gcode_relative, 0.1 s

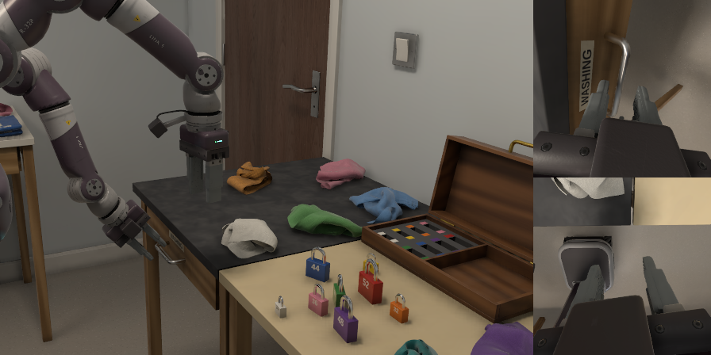R 471 -274 978, 1 0 -100, 17 -98 0, 50. L 453 -4 753, 65 -1 -76, -76 0 -65, 32. Base. Camera 55 -1279 1363, 45 83 -31, 88 -47 2

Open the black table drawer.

G4 P0
